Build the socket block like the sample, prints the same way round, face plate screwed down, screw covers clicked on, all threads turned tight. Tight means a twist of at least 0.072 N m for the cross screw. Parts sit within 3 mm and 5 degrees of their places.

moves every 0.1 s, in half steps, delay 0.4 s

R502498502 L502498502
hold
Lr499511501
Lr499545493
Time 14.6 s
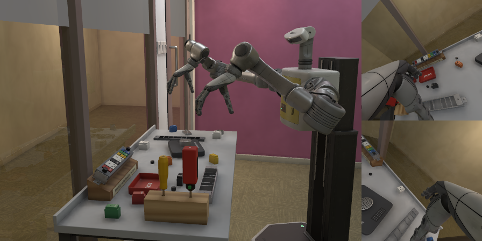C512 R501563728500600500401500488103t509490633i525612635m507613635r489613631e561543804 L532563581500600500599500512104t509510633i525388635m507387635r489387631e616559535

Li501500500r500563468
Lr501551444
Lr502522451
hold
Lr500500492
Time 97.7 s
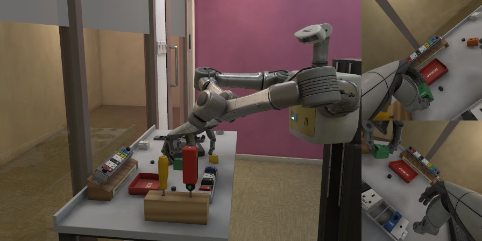C512 R519609604500600500400500500054t513516634i525586635m507586636r489543571e531543687 L498600550500600501597500477040t514478634i526422635m507422636r488453560e593531490

R435502591500462500500e542492598 L564506576498496500500t496485497
R435502591500462500500e543488582 L571508585498496500500t496485497
R435502589498462500500e541486570 L573510585500496500500t496485497
R435502589498462500500e538480556 L573518583500496498500t496485497
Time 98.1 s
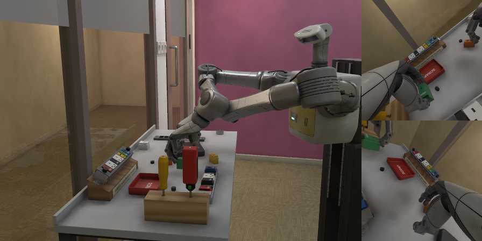C512 R505609622500600500404500471054t513516634i525586635m507586636r489543571e536541715 L502601554500600501598500478040t514478634i526422635m507422636r488453560e593531490

R435502589500460500500e530474539 L569528579500496498500t496485497
R437502589500460500500e520468520 L555536565t496485497
R437500589500462500500e511472507 L539538544500498500500t496485497
R435500589500462502500e502490500 L522530522t496485497
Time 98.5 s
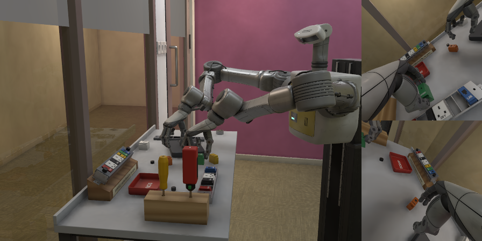C512 R491610641500600500416500445054t513516634i525586635m507586636r489543571e545539734 L517603571499600500598501481040t514478634i526422635m507422636r488453560e590534491

R435500587500462502500e494518497 L511514507502500498500t496485497
R437500587502460502500 L504502502t496485497i500507499
R438502585502460500500 Lt496485497
R440502583500460500500 Lt496485497
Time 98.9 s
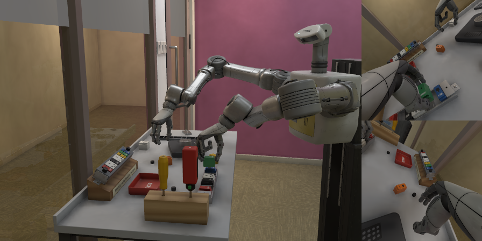C512 R477611661501600500435500424054t513516634i525586635m507586636r489543571e551532740 L527610583499600499599501483040t514478634i526422635m507422636r488453560e583540496

R440502583500462500500 Lt496485497
R449500572502466502500 Lt495485497
R462500556502474502500 Lt495486497i499506499
R477500535502484500500 Lt495486497
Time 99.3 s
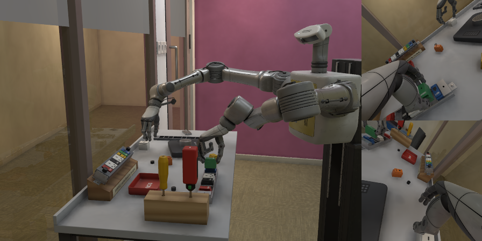C512 R463612679500600500459500409054t513516634i525586635m507586636r489543571e549539739 L528611584500600500599500483040t514478634i526422636m507422636r488453560e582542497

Lt495485497
Lt495485497
R504496500 Lt495485497
Lt495485497
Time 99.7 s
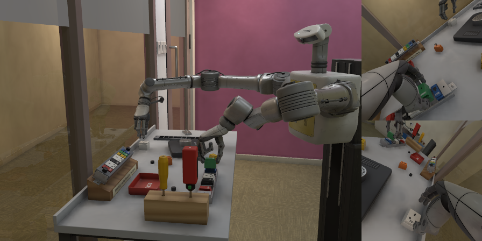C512 R452612693500600499480499402054t513516634i525586635m507586636r489543571e541549728 L527611584500600500599500483040t514478634i526422636m507422636r488453560e582542497

Lt495485497
Lt495485497m500507498
R506496495 L502500496t495486497
L502500496t495486497
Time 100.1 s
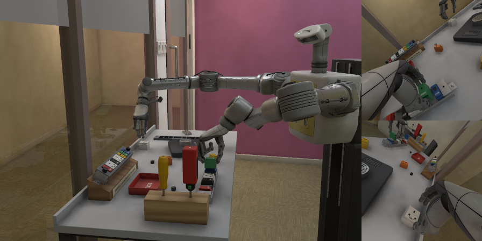C512 R452612694500600500481500402054t513516634i525586635m507586636r489543571e539550724 L528611584500600500599500483040t514478634i526422636m507422636r488453560e582542497

L502500498t495486497
Lt495485497
Lt495485497
Lt495485497
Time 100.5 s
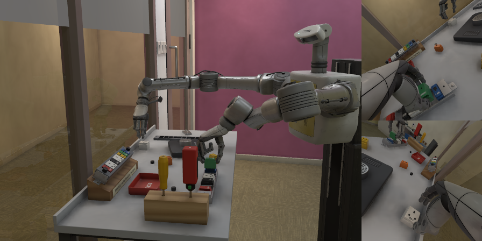C512 R452612694500600500481500402054t513516634i525586635m507586636r489543571e539550724 L527611584500600500599500483040t514478634i526422636m507422636r488453560e583542496

Lt495485497
Lt495486497
Lt495486497
Lt495486497
L502500500498500500500t495485497
L500504502492500499500t495485497
L500508504483500496500t495485497
L498508504481500494500t495485497
L498508504483500494500t495486497
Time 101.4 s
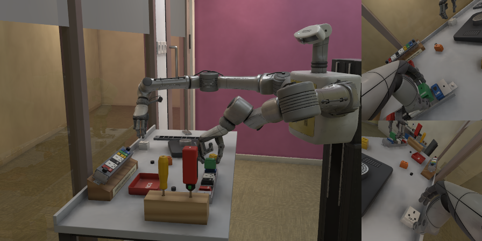C512 R452612694500600500481500402054t513516634i525586635m507586636r489543571e539550724 L527611584500600500599500483040t514478634i526422636m507422636r488453560e582542496

L500512504489500495500t495486497
L502516502t495486497
L504514498t495485497
L502510498t495485497
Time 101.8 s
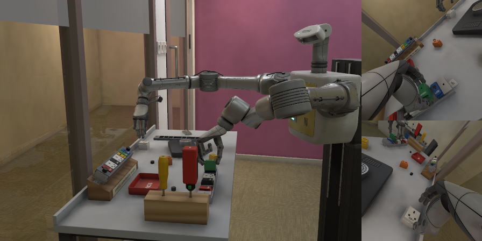C512 R452612694500600500481500402054t513516634i525586635m507586636r489543571e539550724 L527613584504599489598495483040t514478634i526422636m507422636r488453560e578540501

L502506498t495485497
L502504500t495486497e496498504
L502502500t495486497
Lt495486497
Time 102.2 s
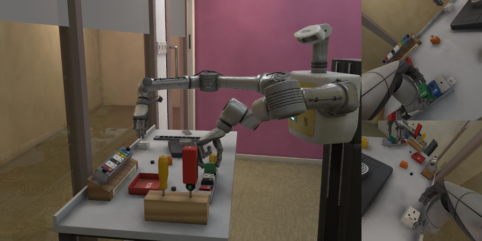C512 R452612694500600500481500402054t513516634i525586635m507586636r489543571e539550724 L527617584505599486598493484040t514478634i526422636m507422636r488453560e575542504

L500500502t495485497
L498498504t496485497
Lt496485497
L502498500502500502500t496486497
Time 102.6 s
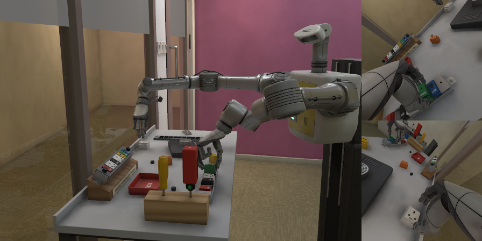C512 R452612694500600500481500402054t513516634i525586635m507586636r489543571e539550724 L527618584505599486598493484040t514478634i526422636m507422636r488453560e575541504

L504502496509500505500t495486497
L503504494513500507500t496485497
L505506491515500507500t496485497
L505508491515500505500t496485497
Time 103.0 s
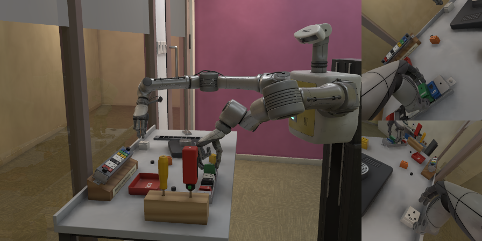C512 R452612694500600500481500402054t513516634i525586635m507586636r489543571e539550724 L526618585505599486598493484040t514478634i526422636m507422636r488453560e574542504

L505510491511500505500t496484497
L505512493506500503500t496485497
L504512498t496485497
L502510498t496485497
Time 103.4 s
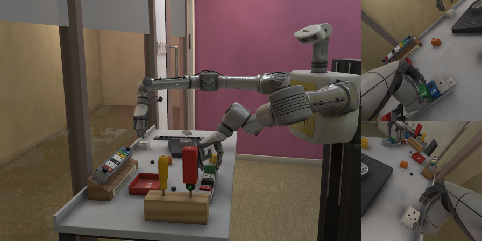C512 R452612694500600500481500402054t513516634i525586635m507586636r489543571e539550724 L527619584501600495599498483040t514479634i526422636m507422636r488453560e578545500

L502508500t496485497
L502506498t496485497
Lt496485497
Lt496485497
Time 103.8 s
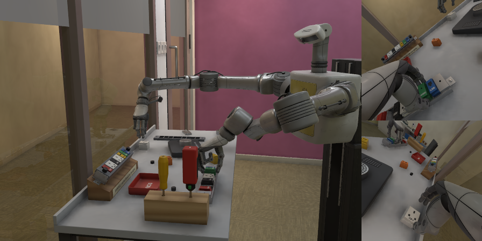C512 R452612694500600500481500402054t513516634i525586635m507586636r489543571e539550724 L527621583500600499599500483040t514478634i526422636m507422636r488453560e581549497

Lt496485497
Lt496485497
Lt496488498i499505499m500505499
R506498499 Lt499495499i500502499m500502499
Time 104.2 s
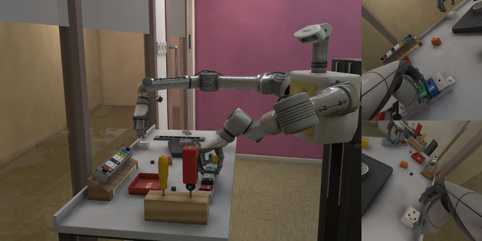C512 R452612694500600500481500402054t513516634i525586635m507586636r489543571e539550724 L527622583500600499599500483040t514478634i526422636m507422636r488453560e581550497

R508500501 Lt500501500i500499500m500499500
hold
Lt500501500i500499500m500499500
Li500499500m500499500
Lt500502500i500497500m500497500
Lt499505500i500494500m500494500r500501503
L502496500t499504500r500501505
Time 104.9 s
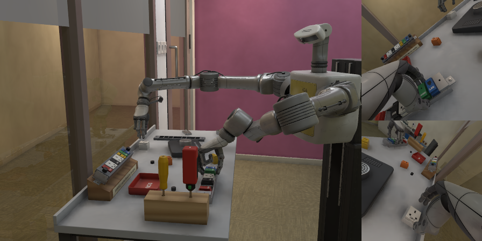C512 R452613694500600500481500402054t513516634i525586635m507586636r489543571e540550725 L527623583500600499599500483044t514480634i526421636m508420636r488453560e581550497

L502474500t500502500m499497500r500501506
L502448496502500500500i499499500r501501506
L494430485r501501505e517444490
L483422470r500502504e525436487
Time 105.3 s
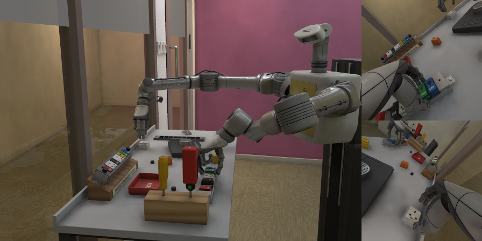C512 R452613694500600500481500402054t513516634i525586635m507586636r489543571e540550725 L527623583500600499599500483049t513482634i526417636m508417636r488453561e581550497

L471418453e536434480
L464416439r500501501e544436477
L461416432e545438483
L461414432
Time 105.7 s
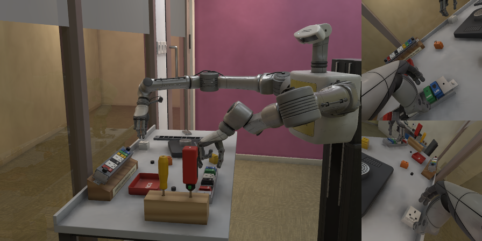C512 R452613694500600500481500402054t513516634i525586635m507586636r489543571e540550725 L526614582500600500599500483054t513484634i526414635m507414636r489455569e583543496

L461412434
L459412434
L459414432
L459416432
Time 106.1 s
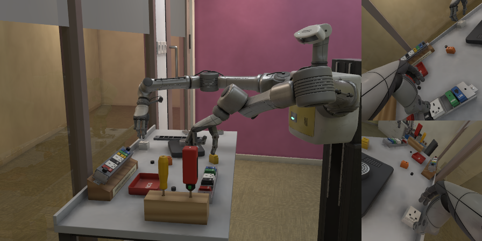C512 R452613694500600500481500402054t513516634i525586635m507586636r489543571e540550725 L519597570500600500599500483054t513484634i525414635m507414636r489457571e592529491

L461416434
L463420435
L471432449e499476510
L478448460
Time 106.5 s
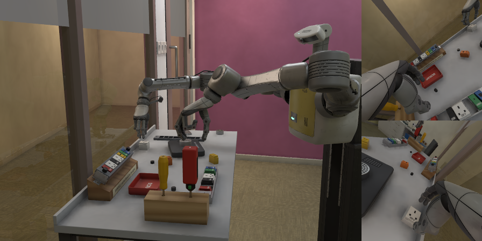C512 R452613694500600500481500402054t513516634i525586635m507586636r489543571e540550725 L510579556500600500599500483054t513484634i525414635m507414636r489457571e600520489

L490472479
L497490492
hold
hold
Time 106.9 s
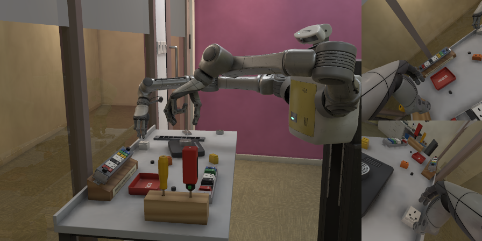C512 R452613694500600500481500402054t513516634i525586635m507586636r489543571e540550725 L502563543500600500599500483054t513484634i525414635m507414636r489457571e603515490

hold
hold
hold
L504498502
hold
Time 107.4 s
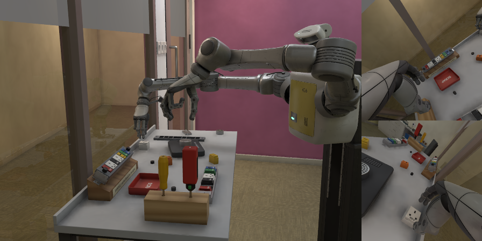C512 R452613694500600500481500402054t513516634i525586635m507586636r489543571e540550725 L500559540500600500599500483054t513484634i525414635m507414636r489457571e603513491

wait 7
R506512499500504500500
R506528499e497512494 Le494502503
R504534500500504500500
R502532498
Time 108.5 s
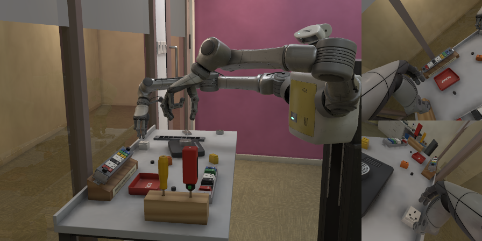C512 R452613694500600500481500402054t513516634i525586635m507586636r489543571e540550725 L500559540500600500599500483054t513484634i525414635m507414636r489457571e603513491

R504532500
R504528500
R504516500
hold
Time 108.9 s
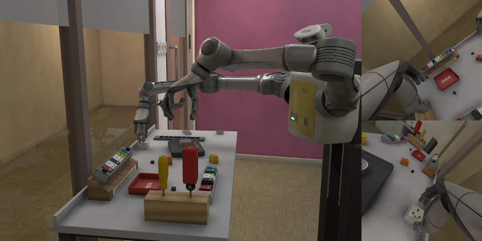C512 R452619694500600500479500402054t513516634i525586635m507586636r489543571e540552726 L500559540500600500599500483054t513484634i525414635m507414636r489457571e603513491

hold
Rt500502500i500498500m500498500
Rt501505500i500495500m500495500
Rt501508500m500495500
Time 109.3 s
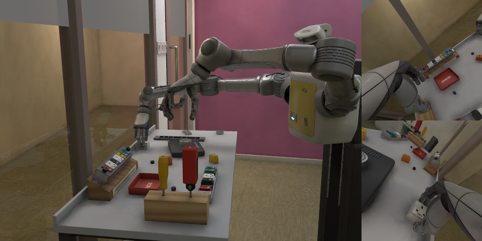C512 R452624694500600500478500402054t513516634i525586635m507586636r489543571e540555725 L500559540500600500599500483054t513484634i525414635m507414636r489457571e603513491

Rt501504500i500495500m500495500
Rt501503500i500495500m500494500
Rt500499500i501500500m500499499
Rt501511498i500497499m500496498r500500499
Rt502522495i499492498m500492497r500500497
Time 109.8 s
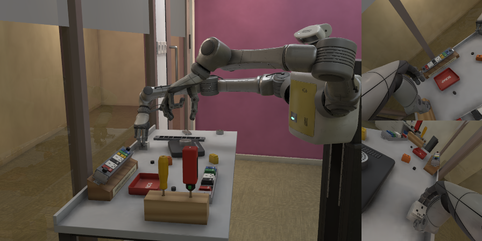C512 R453624694500600500478500402044t514521634i525581635m507581636r489543571e540555725 L500559540500600500599500483054t513484634i525414635m507414636r489457571e603513491

Rt502528492i498487497m500487496
Rt502526493r500500497
Rt502526493i499486497m499486496r500500497
Rt502525494r500500497
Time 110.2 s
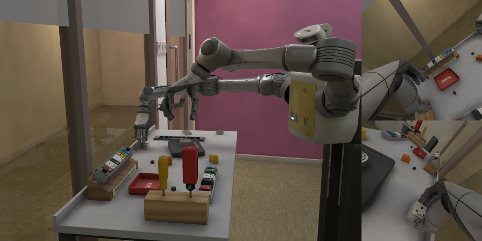C512 R453624694500600500478500402041t514522634i526579635m507580635r489543570e540555725 L500559540500600500599500483054t513484634i525414635m507414636r489457571e603513491

Rt502524494m500487497r500501497
R504494498t501523495i499488498m500489497r500501497
R509474491500502502500t501521495i499489498r500501497
R514452476500506502500t501520495i499490498m499490497r500501497
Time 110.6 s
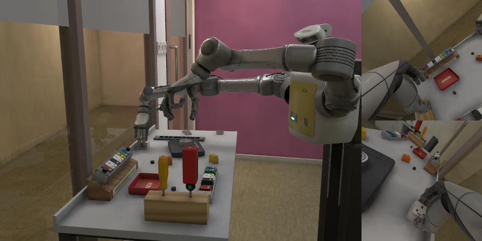C512 R453624694500600500478500402039t514523633i526579635m507579635r489543566e540555725 L500559540500600500599500483054t513484634i525414635m507414636r489457571e603513491

R527448449500516500500t501519495i499491498m499491497e522454534
R540458419500524500500t501518496r500501499e522448536
R550470404500530500500t501518496r500502499e521444530
R552474400500530500500t501519496
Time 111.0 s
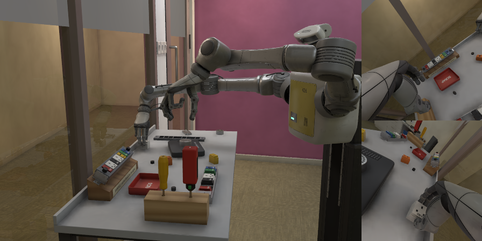C512 R453619692499600500476500403039t514523634i526579635m507579635r489545562e541552729 L500559540500600500599500483054t513484634i525414635m507414636r489457571e603513491

R552478398498530500500t501519496
R552480398498532500500t501520496
R552482398498532500500t501520496
R551482396498532500500t501520496e488452461 L502498500
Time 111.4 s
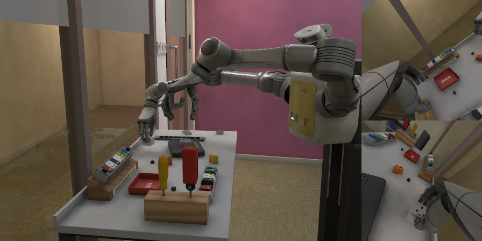C512 R461613676500600501460501408040t514523634i526579635m506579635r489546560e545543735 L500559540500600500599500483054t513484634i525414635m507414636r489457571e603513491

R551482396498530500500t501520496m500491498
R551484396498532500500t501520496
R552488398498532500500t501519496
R550490398498532500500t501519496
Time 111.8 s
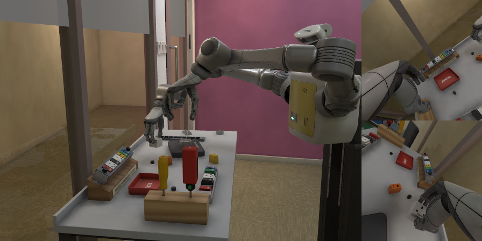C512 R471609655500600501441501420040t514523634i526578635m506579635r489547560e547531733 L500559540500600500599500483054t513484634i525414635m507414636r489457571e603513491

R550490398498532500500t501518496e467516431
R550492396498532500500t501518496e468508421
R550492396498532502500t501518496i499492499m500491498
R552492398500532500500t501518496
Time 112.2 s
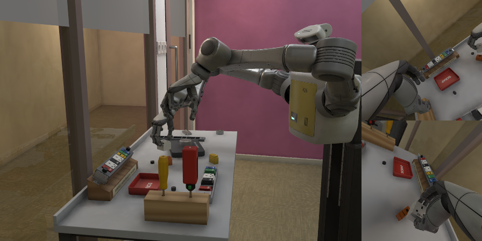C512 R482607633500600501424500435040t514523634i526579635m507579635r489547560e543527725 L500559540500600500599500483054t513484634i525414635m507414636r489457571e603513491

R552494398500532500500t501517496e477504392
R552492398500530500500t500517496e484498381
R552492398500530500500t500516496m499492497e491500376
R552492398500532502500t500516496e499504373
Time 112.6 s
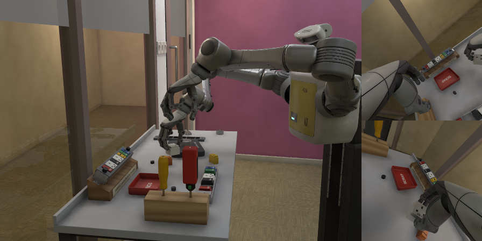C512 R492605610500600500411500454040t514523634i526579635m507579636r489547560e536529709 L500559540500600500599500483054t513484634i525414635m507414636r489457571e603513491

R550494400500532502500t500516496e509504370
R550492400500530500500t501518496m500492498e519502369
R550494400500530500500t501519496i499491498m500491498e527508371
R552496400500530502500t501520496e537510369
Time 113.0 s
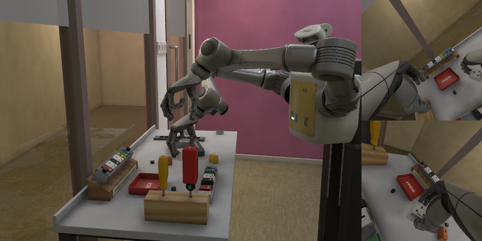C512 R504604586500600500402500479040t514523634i526579635m506579635r489547560e533529678 L500559540500600500599500483054t513484634i525414635m507414636r489457571e603513491

R548512404498530502500t501519496e543524373
R543526413498526502500t501519496e546534385
R534536436500520500500t500519496
R522536461500512500500t500518496
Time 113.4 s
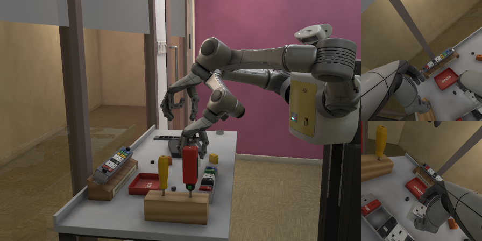C512 R512603567500600501400500499040t514523634i526579635m507579635r489547560e536530658 L500559540500600500599500483054t513484634i525414635m507414636r489457571e602513491

R512524483498506500500t500518496
R504506498t500518496
Rt500518496
Rt500518496
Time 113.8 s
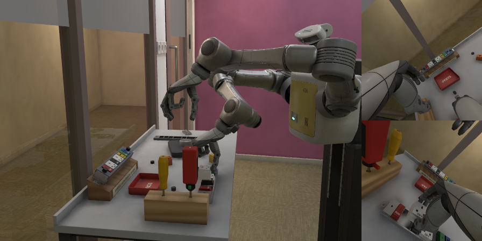C512 R520609550500600501401500516040t514523634i526579635m507579635r489547560e545535634 L500559540500600500599500483054t513484634i525414635m507414636r489457571e602513491

Rt500518496
Rt500518496
R500498504t500518496
R498498504t500518496
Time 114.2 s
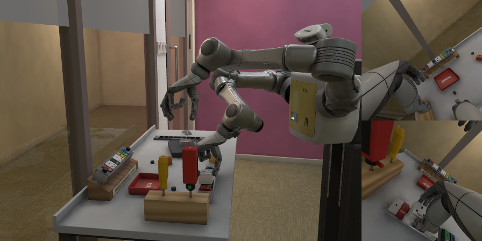C512 R521612549500600500402500518040t514523634i526579635m507579635r489547560e546538631 L500559540500600500599500483054t513484634i525414635m507414636r489457571e602513491

Rt500518496
Rt500518496
Rt500518496
Rt500518496
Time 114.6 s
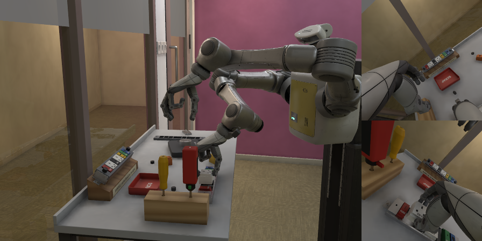C512 R521612549500600500402500518040t514523634i526579635m507579635r489547560e546538631 L500559540500600500599500483054t513484634i525414635m507414636r489457571e602513491

R502498504t500518496
Rt500518496
Rt500518496
Rt500518496
Rt500518496
R502500504498500498500t500518496
R503504506491498495500t500518496
R501506508487498491500t500518496
R499504508485498492500t500518496
R503508506489498493500t500518496
R502512504494500497500t500518496
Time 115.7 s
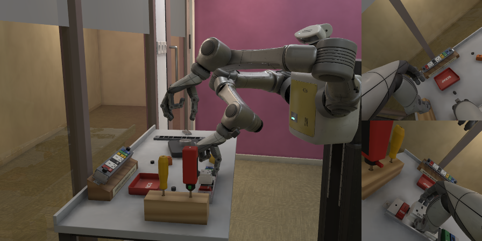C512 R521612549501600500402501518040t514523634i526579635m507579635r489547560e546538632 L500559540500600500599500483054t513484634i525414635m507414636r489457571e602513491

R502516502t500518496
R502512502t500518496
R502508502t500518496
R502504504t500518496
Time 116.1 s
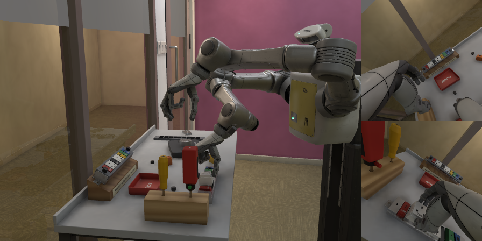C512 R521614549506599491402507516040t514523634i526579635m507579635r489547560e542540638 L500559540500600500599500483054t513484634i525414635m507414636r489457571e602513491

R500502504t500518496
R500500504t500518496
R500498504t499518496
R499498506t499518496
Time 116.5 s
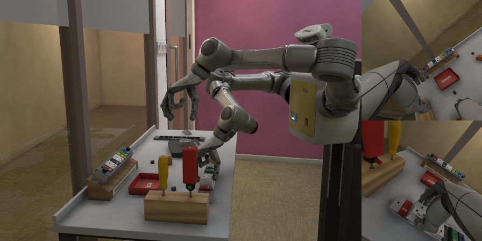C512 R521617549507599490402508516040t514523634i526579635m507579635r489547560e542542638 L500559540500600500599500483054t513484634i525414635m507414636r489457571e602513491

R499498506t499518496
R500498504502500502500t499518496
R502500502504500504500t499518496
R502502500507500505500t499518496i500492498
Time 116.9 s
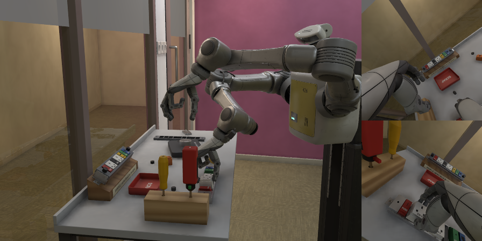C512 R521617550507599490402508516040t514523634i526579635m507579635r489547560e542543638 L500559540500600500599500483054t513484634i525414635m507414636r489457571e602513491

R504504500509500507500t499518496
R504506498509500507500t499518496
R504508498509500505500t499519496i499492499
R504510498506500503500t500519496
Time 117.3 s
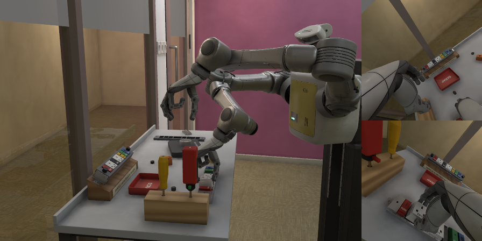C512 R521618550505600492402507516040t514523634i526578635m507579636r489547560e543543637 L500559540500600500599500483054t513484634i525414635m507414636r489457571e602513491

R504510500502500504500t500519496
R504510502t499519496
R502508504t499518496
R502506502t499518496
